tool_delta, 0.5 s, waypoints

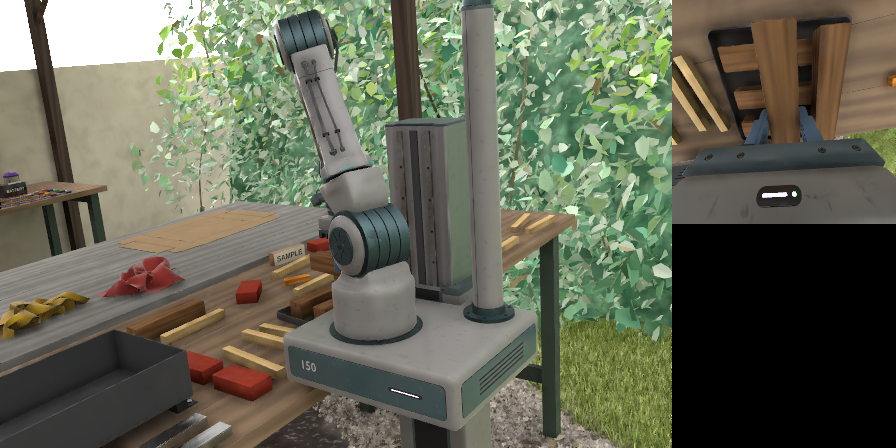R -17 463 1500, 0 100 0, 70 0 71, 40. Base. Camera 585, -2 24 97, 100 9 0

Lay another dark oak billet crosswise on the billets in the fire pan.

R501500542500500500491 B500500500
